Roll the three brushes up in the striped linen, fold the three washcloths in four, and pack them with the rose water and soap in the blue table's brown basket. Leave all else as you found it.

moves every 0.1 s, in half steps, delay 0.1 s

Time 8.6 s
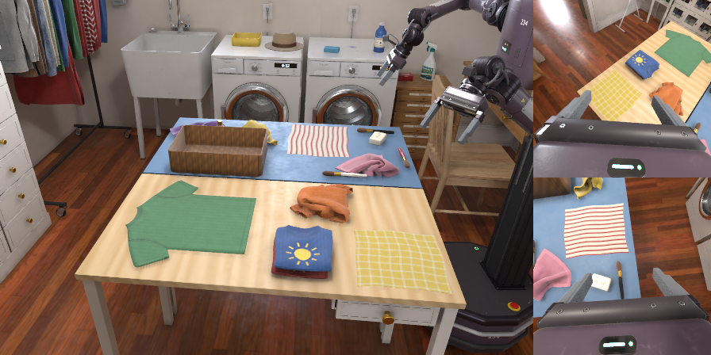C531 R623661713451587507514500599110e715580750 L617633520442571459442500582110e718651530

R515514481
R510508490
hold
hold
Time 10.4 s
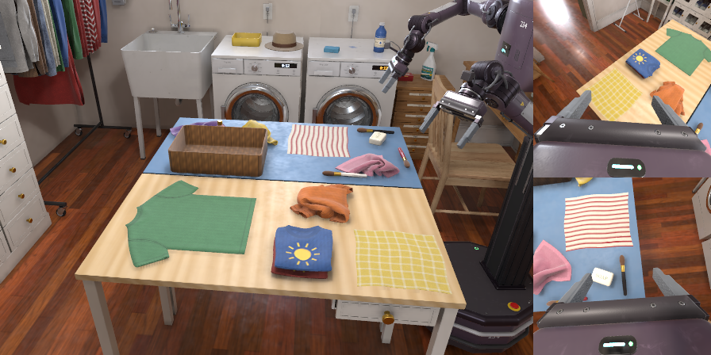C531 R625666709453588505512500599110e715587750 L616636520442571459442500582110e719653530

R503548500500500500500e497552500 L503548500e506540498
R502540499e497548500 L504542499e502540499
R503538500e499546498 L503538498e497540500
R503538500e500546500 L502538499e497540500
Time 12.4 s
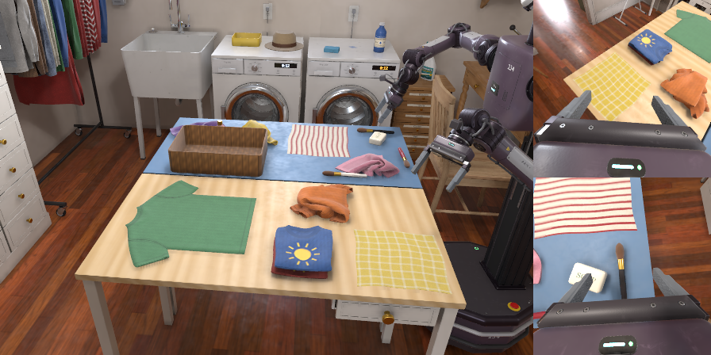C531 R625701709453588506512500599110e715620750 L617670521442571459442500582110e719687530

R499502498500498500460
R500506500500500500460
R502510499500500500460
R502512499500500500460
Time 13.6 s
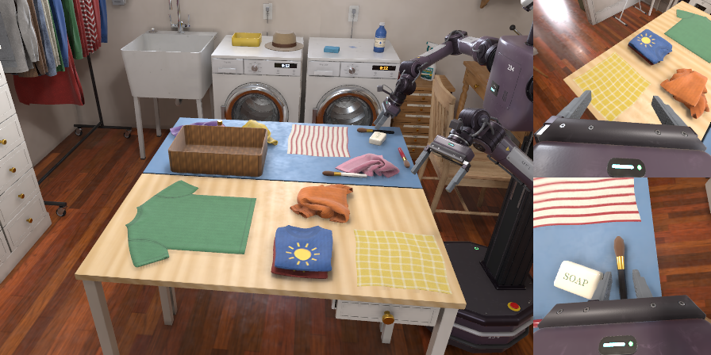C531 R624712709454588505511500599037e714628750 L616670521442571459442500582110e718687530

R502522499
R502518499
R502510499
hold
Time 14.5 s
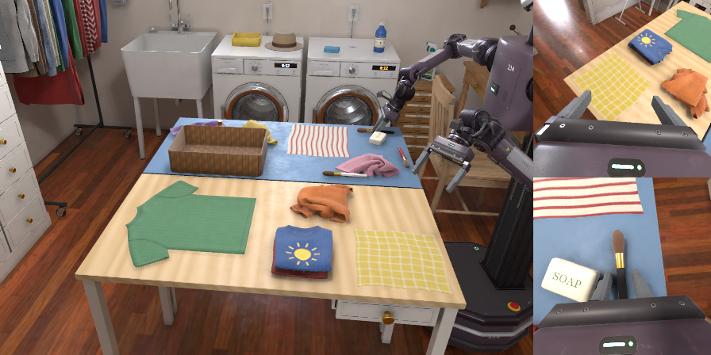C531 R624719709454589505511500599037e714632749 L617671520442571459442500582110e719687530

hold
R502498499501500502495
hold
R502500499500500500495
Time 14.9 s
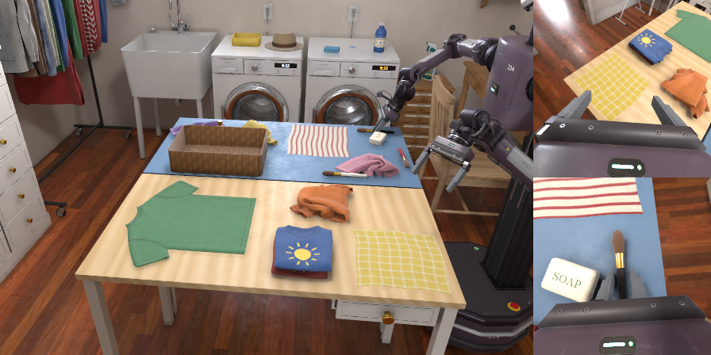C531 R624719709453588505511500599027e714632749 L617671520442571459442500582110e719687530

hold
R502498499500500500495
hold
R502498499500500500495
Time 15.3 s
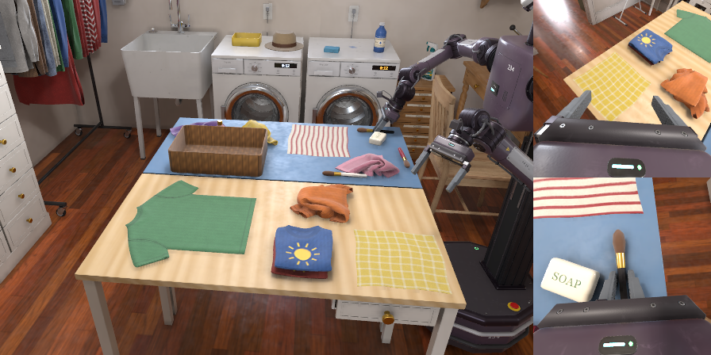C531 R624719709454588505511500599020e714632749 L617671520442571459442500582110e719687530

hold
R502498499500500500495
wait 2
R502470499
R500444500
R497444500501502502500
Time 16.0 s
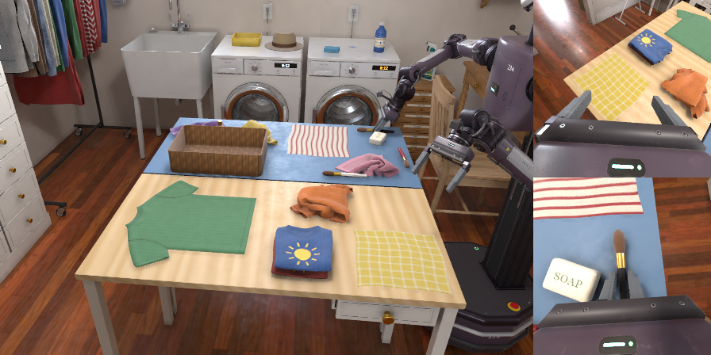C531 R624717709454588505511500599019e714631749 L616671520442571459442500582110e719687530

R490456497
R478468492
R465474487
R448478482
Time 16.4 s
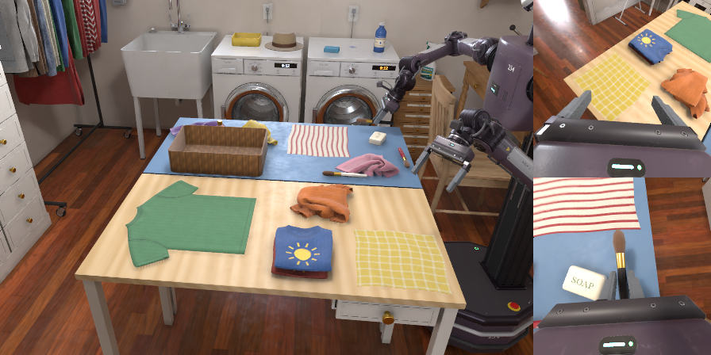C531 R622707709453588506512500599019e713631749 L617671520442571459442500582110e719687530

R434480477
R424482470500500500500
R417484465e412540455
R416488464e411508460
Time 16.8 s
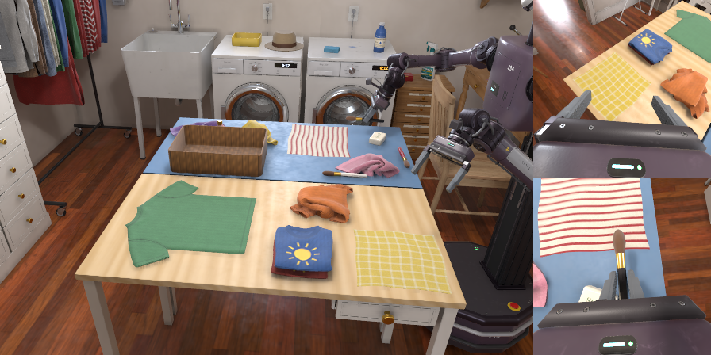C531 R610703705453588505512500599019e700648742 L617671520442571459442500582110e719687530

R416488466e419506457
R420494468
R422500472
R422506472
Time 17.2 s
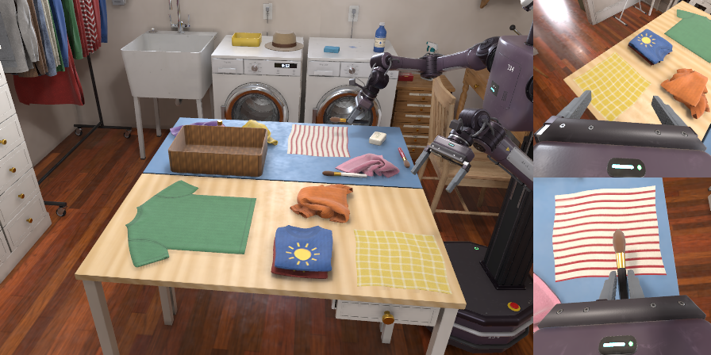C531 R588701697454588505512500599019e682651732 L616671520442571459442500582110e719687530

R422510472
R425514472500502503500
R432518477
R443522481501502502500
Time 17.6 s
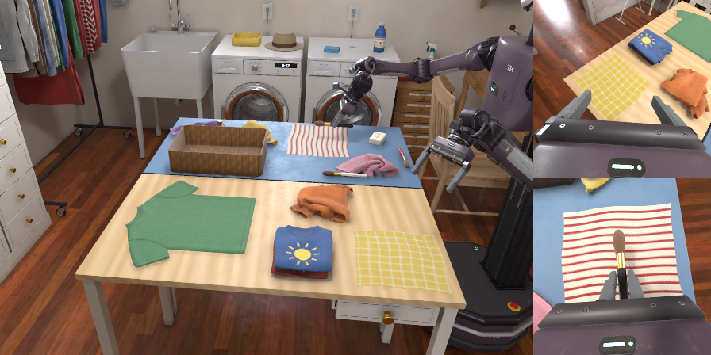C531 R571704690454588506512500599019e670652721 L616671520442571459442500582110e719687530

R455524484
R467530487
R477538493
R488544497498500501500
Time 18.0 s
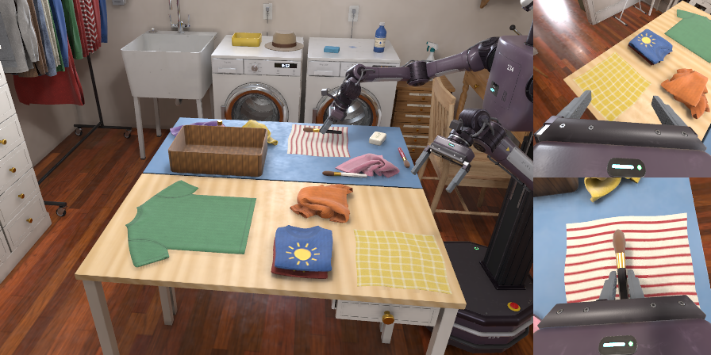C531 R560710687453588507513499599019e663652712 L616671520442571460442500582110e719687530

R494540499
R500524500
hold
R503498500
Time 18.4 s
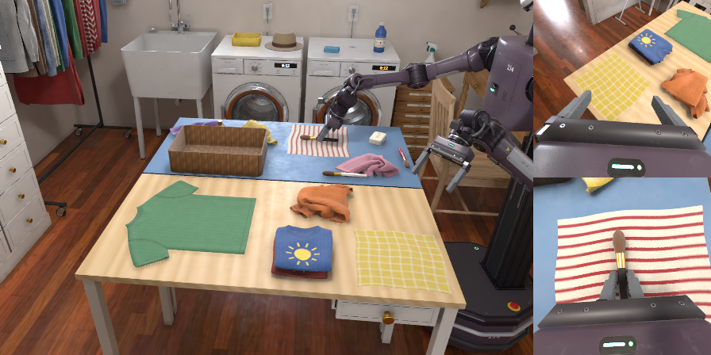C531 R557718686453588506513500599019e662653709 L617671520442571459442500582110e719687530

hold
R503498500500500500515
hold
hold
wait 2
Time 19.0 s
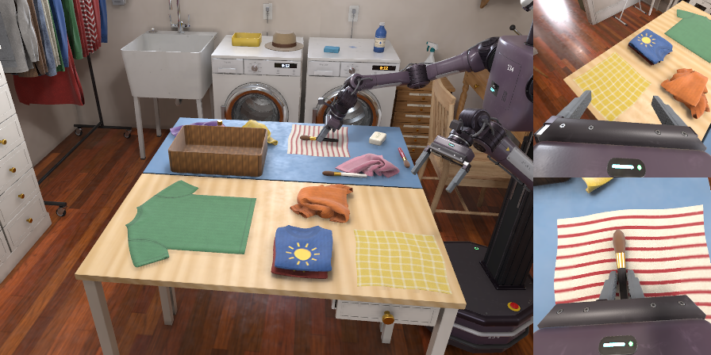C531 R557718686453588506513500599022e662654709 L617671520442571460442500582110e719687530

hold
hold
hold
R504468499
R508438497500502500500
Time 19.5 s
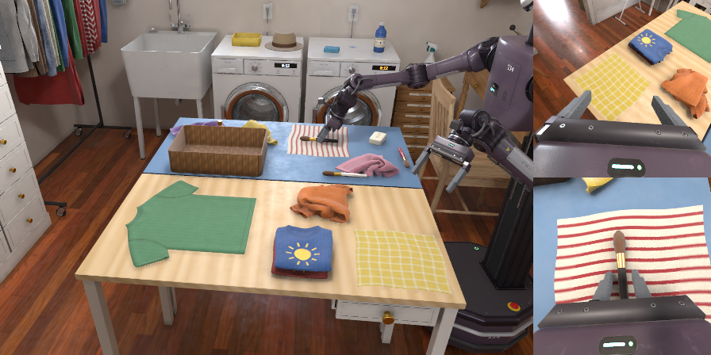C531 R558717686453588506513500599034e662654709 L616671520442571459442500582110e719687530

R509436495
R510452490
R512460476
R511464456
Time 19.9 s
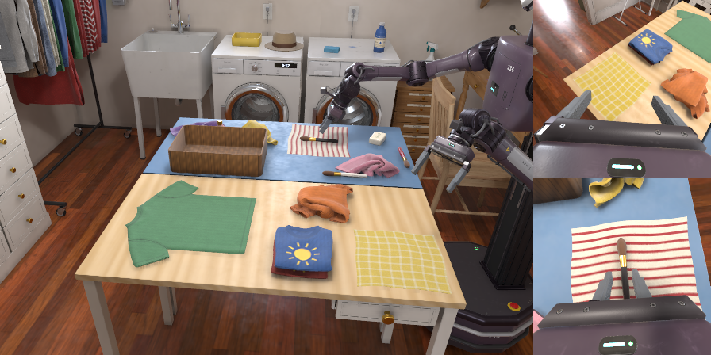C531 R559705684453588507514500599034e662651710 L617671520442571459442500582110e719687530

R514468436
R516470419
R517474404
R519478397
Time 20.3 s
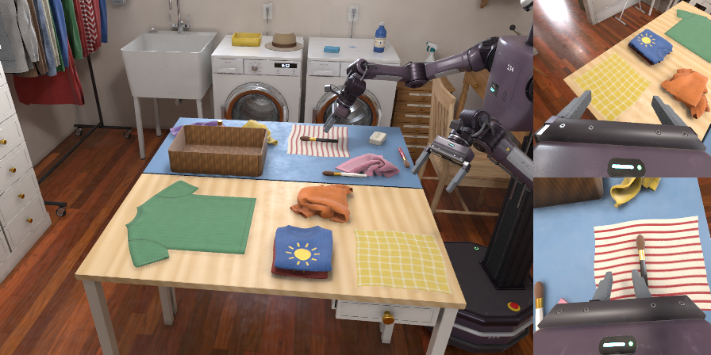C531 R561698669453588506514500599034e659651705 L617671520442571459442500582110e719687530

R520486398
R520492401
R521498403
R524502403500498500500e486494440
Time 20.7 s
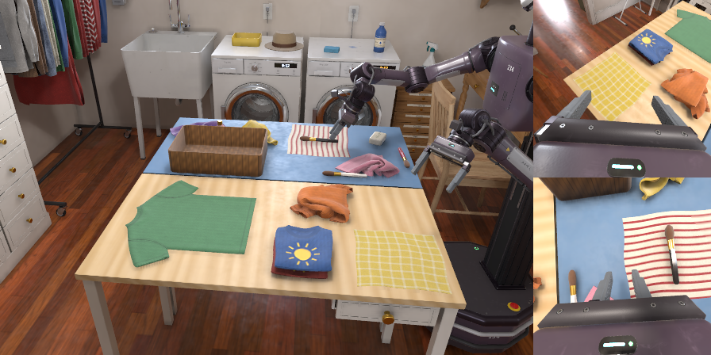C531 R565696647453588507514500599034e654651692 L617671520442571459442500582110e719687530

R525508405e489492440
R525510408
R521514416500498500500
R519516427
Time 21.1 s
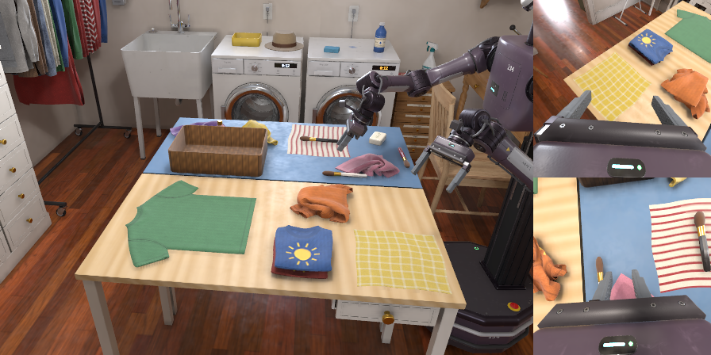C531 R569698625453588506513500599034e652651679 L617671520442571460442500582110e719687530

R514518443
R511522459
R506534475
R505542486
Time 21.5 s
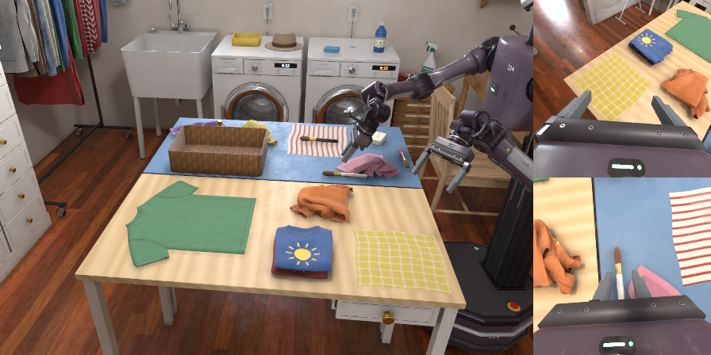C531 R571702614453588507512499599034e652651670 L617671520442571460442500582110e719687530

R503530498
R503510500
hold
hold
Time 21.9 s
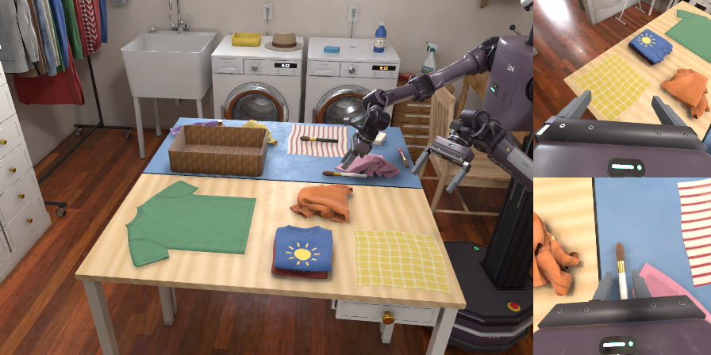C531 R572709612453588506512500599034e653653670 L617671520442571460442500582110e719687530

hold
hold
R502498503
R504498505
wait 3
R501508502
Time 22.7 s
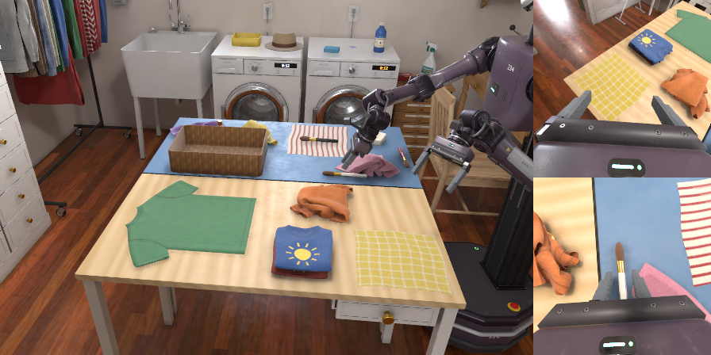C531 R572709612453588506512500599034e653653670 L617671520442571460442500582110e719687530

R501520502497498500500
R501530502
R501534502
R503530500
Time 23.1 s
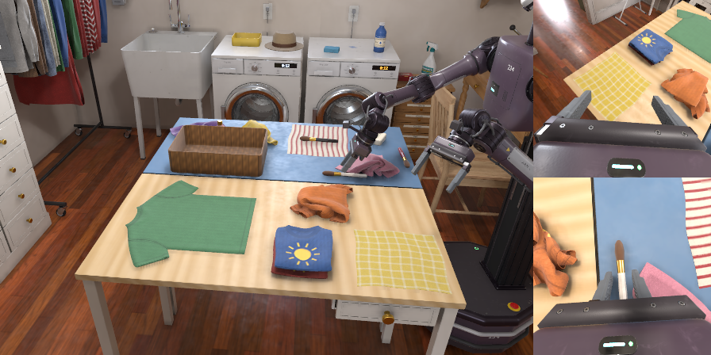C531 R572713612454588505511501599034e654654671 L617671520442571460442500582110e719687530

R503524500
R501512502
hold
hold
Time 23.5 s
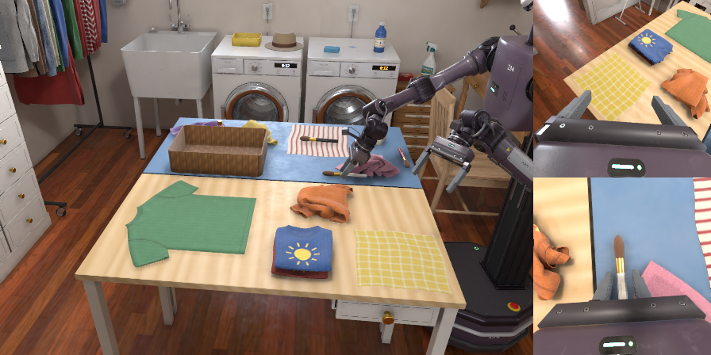C531 R571719612454588505511501599034e654655670 L617671520442571460442500582110e719687530

R503498500500500500495
hold
hold
R502498503
hold
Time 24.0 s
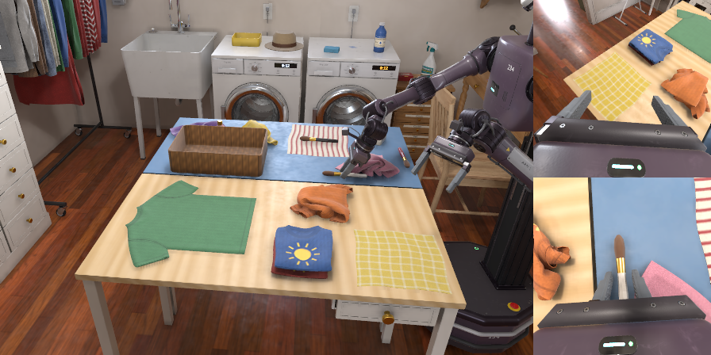C531 R571719612454588505511500599034e654655670 L617671520442571460442500582110e719687530

R502498503500500500495
hold
R501498502500500500495
hold
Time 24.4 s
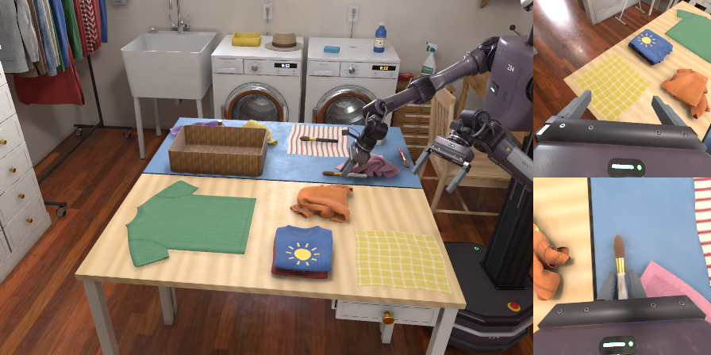C531 R571719612454588505511500599024e654655670 L617671520442571460442500582110e719687530

R504498502498500501495
hold
R502498503
hold
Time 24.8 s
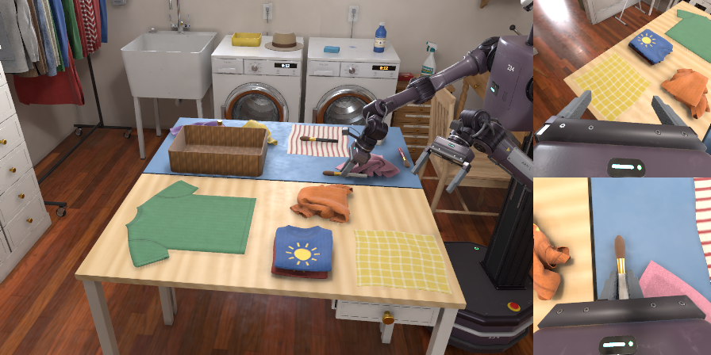C531 R571719612453588505511501599018e654656671 L617671520442571460442500582110e719687530

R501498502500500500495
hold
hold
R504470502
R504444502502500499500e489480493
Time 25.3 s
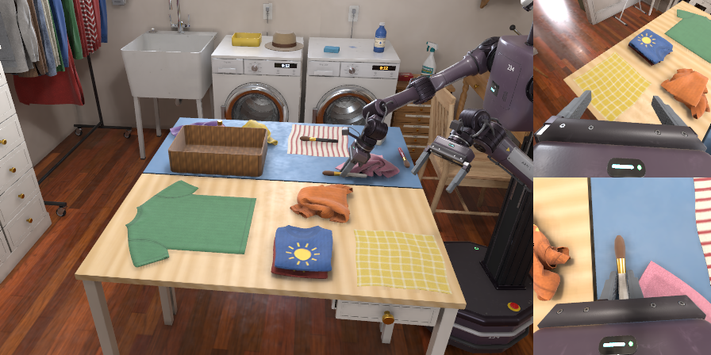C531 R571719612453588505511501599018e654655671 L617671520442571460442500582110e719687530

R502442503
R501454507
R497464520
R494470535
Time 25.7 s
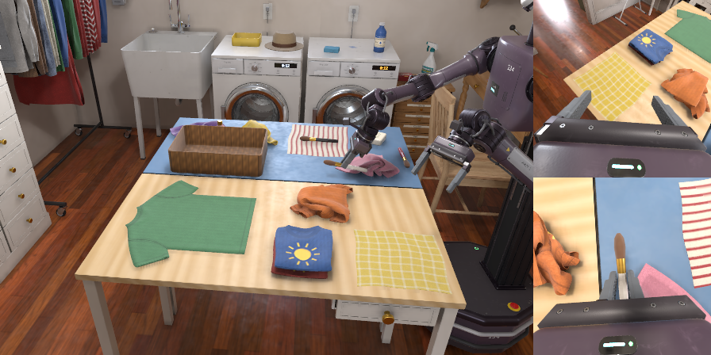C531 R571708613454589505511500599019e653652670 L617671520442571460442499582110e719687530

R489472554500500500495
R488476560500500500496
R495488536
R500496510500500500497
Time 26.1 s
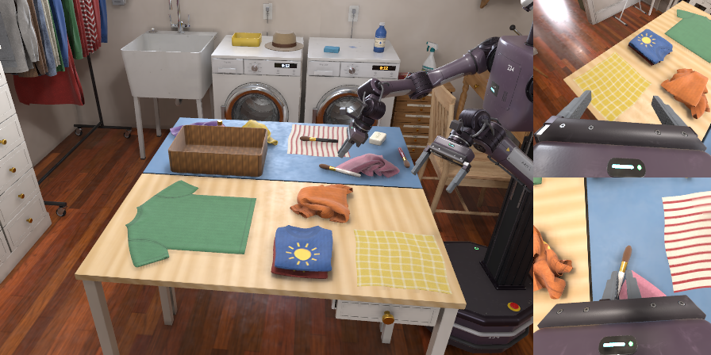C531 R569702623454589505511500599011e652652676 L616671520442571460442500582110e719687530

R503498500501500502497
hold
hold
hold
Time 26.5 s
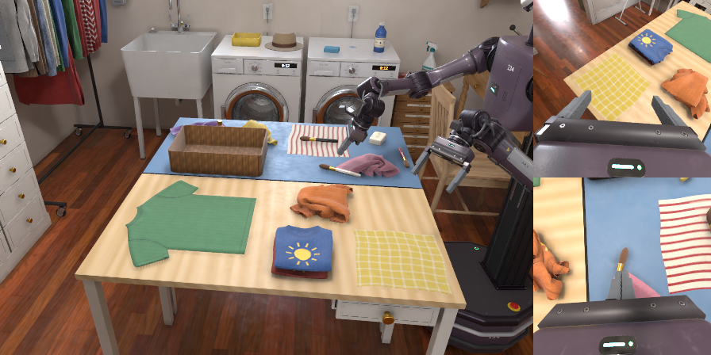C531 R569702623453588506511499599001e652652677 L617671520442571460442499582110e719687530

R497502502500504500511
R488506501500510500523
R484508499500512500500
R486510498499512498528
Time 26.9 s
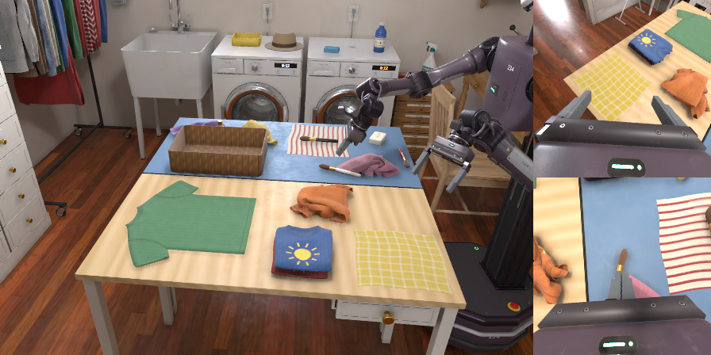C531 R567703624454588507515499599006e652651675 L617671520442571460442500582110e719687530

R488512501499514498500
R488512501497516500500
R490514503500518500500
R492516503500518500500
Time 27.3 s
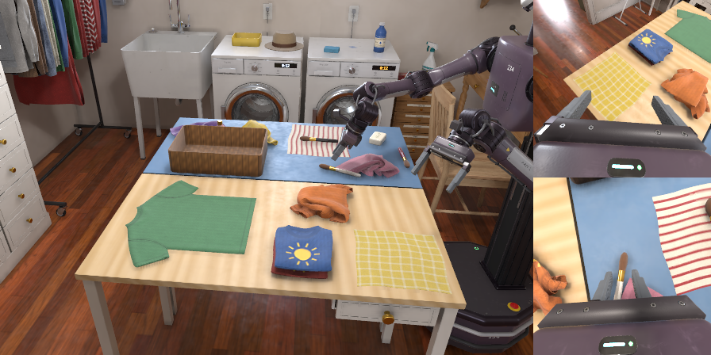C531 R564706623456589512525500597034e651649670 L617671520442571460442500582110e719687530

R495518504499520498500
R498520504499520498503
R501520504499514498500
R501520504499510498500
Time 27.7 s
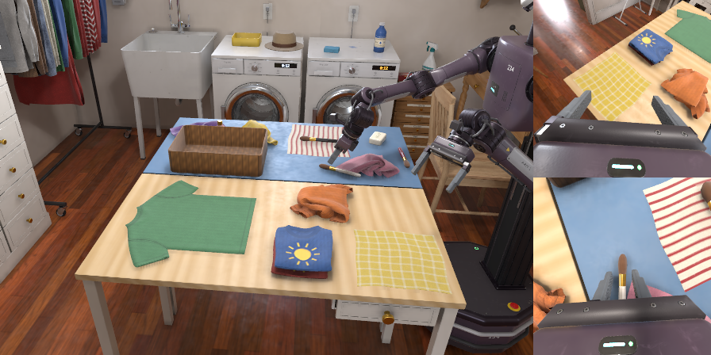C531 R562710624459590518539500592034e651647664 L617671520442571460442500582110e719687530

R502518503
R504518502
R504520502
R503518500
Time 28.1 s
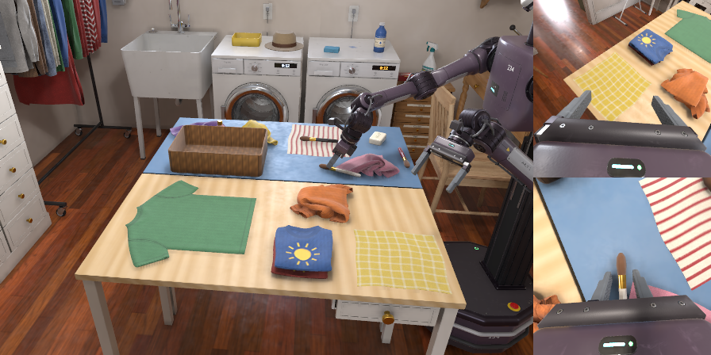C531 R562715624461590519544500590037e651647662 L617671520442571460442500582110e719687530

R504510502
hold
hold
hold
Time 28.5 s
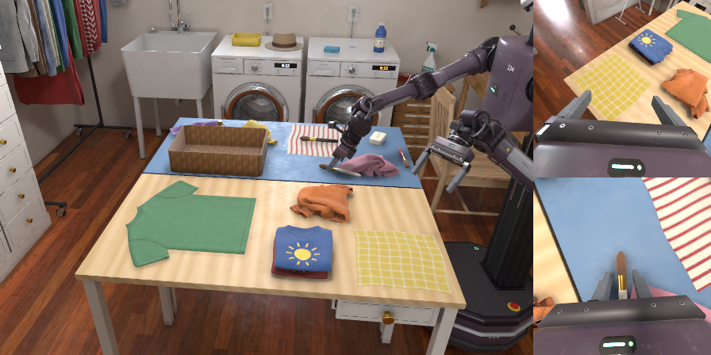C531 R562718624461590519543500590037e652648661 L617671520442571460442500582110e719687530

hold
R504498502
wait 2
R504498502
R504500502
R504504502
R504504502
R504502502
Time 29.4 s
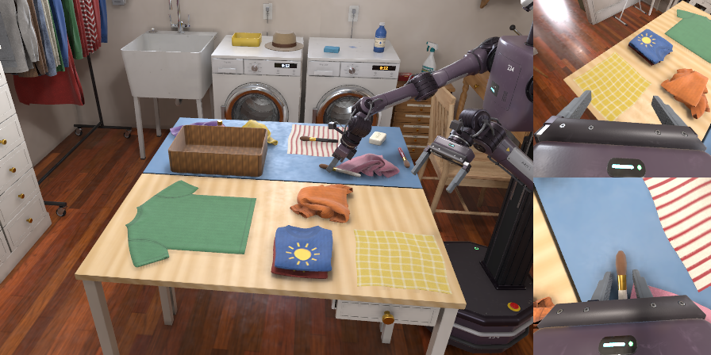C531 R562718624461590519543500590037e652648661 L617671520442571460442500582110e719687530

R504502502
R504504502
R504504502
hold
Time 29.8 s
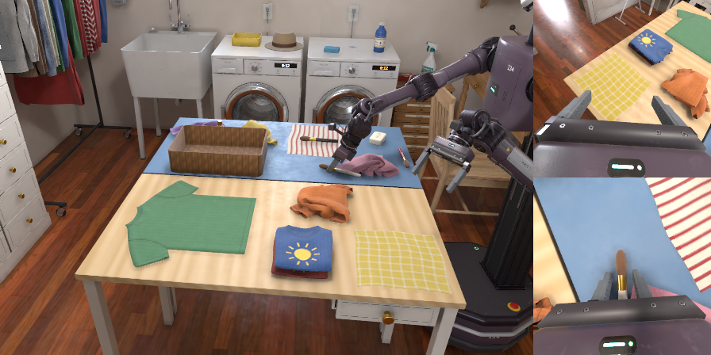C531 R562719624461590519543500590037e652648661 L617671520442571460442499582110e719687530

R504504502
R504508502
R504498502
hold
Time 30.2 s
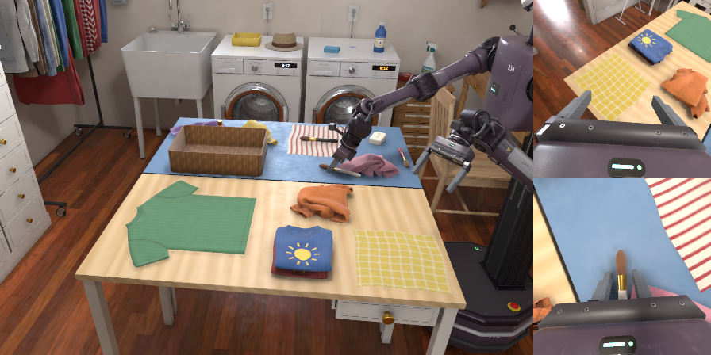C531 R562719624460590519543500590037e652648661 L617671520442571460442499582110e719687530

hold
hold
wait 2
R502498503498500501496
hold
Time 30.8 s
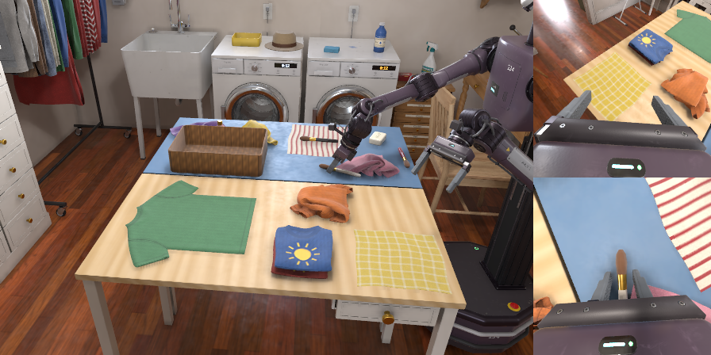C531 R562719624461590519543500590037e652648661 L617671520442571460442499582110e719687530

hold
hold
R504498502501500502496
R504498502501500502496
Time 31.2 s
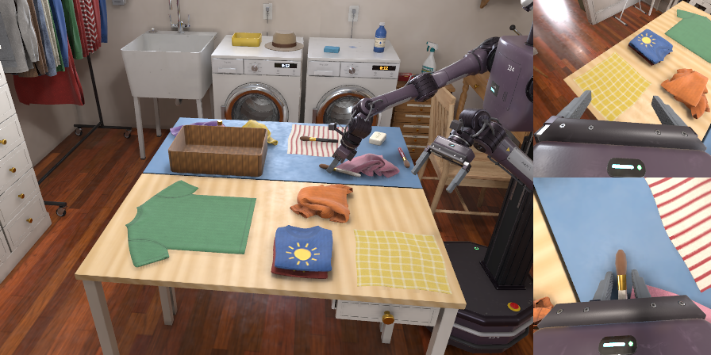C531 R562719624460590519543500590033e652649662 L617671520442571460442499582110e719687530

R504498502500500500496
R502498503500500500496
R504498502500500500496
R504498502500500500496
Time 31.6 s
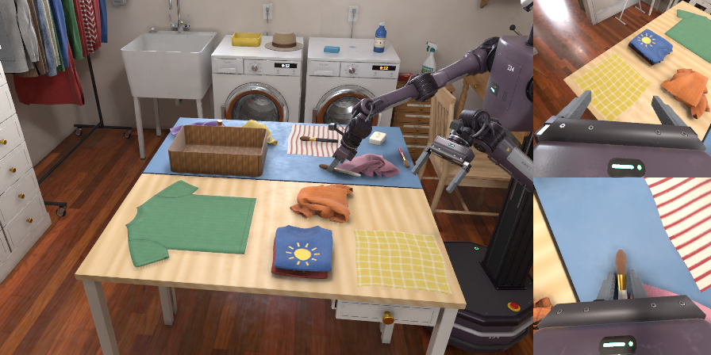C531 R562719624460590519543500590025e652649662 L617671520442571460442500582110e719687530

R502498503498500501496
R502498503498500501496
hold
hold
